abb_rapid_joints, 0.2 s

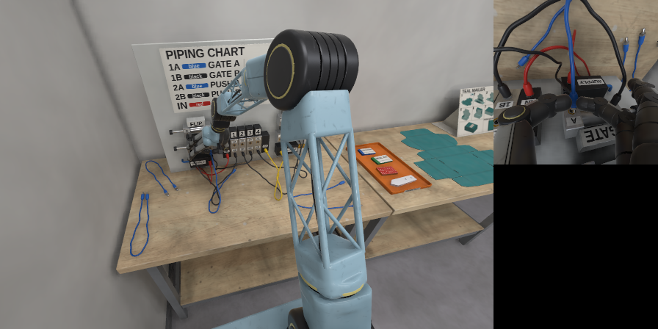R joints 5 29 14 97 8 32 -89, 832 125 159, 36 23 -91, -2 97 24, 5, tips 0 -18 160, 30 95 176, 0 10 159, -30 94 177. Torso joints 469. Base. Head -16 40. Camera 22 180 750, 74 -21 -64, -28 -96 0
MoveAbsJ [5.3,29.3,14.1,97.4,8.1,31.7,-89.0], vmax, fine, tool0;
g_MoveTo 5.3;
Set_thumb [0.0,-18.2,160.2];
Set_index [30.3,94.7,176.0];
Set_middle [0.0,10.4,159.4];
Set_ring [-30.3,93.6,177.1];
Set_torso [468.6];
Set_base [0.0,0.0,0.0];
Set_head [-16.1,40.0];

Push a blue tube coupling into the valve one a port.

MoveAbsJ [5.1,29.1,13.9,97.4,7.9,32.1,-88.5], vmax, fine, tool0;
g_MoveTo 0.0;
Set_thumb [0.0,1.9,146.1];
Set_index [30.3,94.3,176.1];
Set_middle [0.0,-15.9,140.9];
Set_ring [-30.3,94.1,176.8];
Set_base [0.2,0.0,0.0];
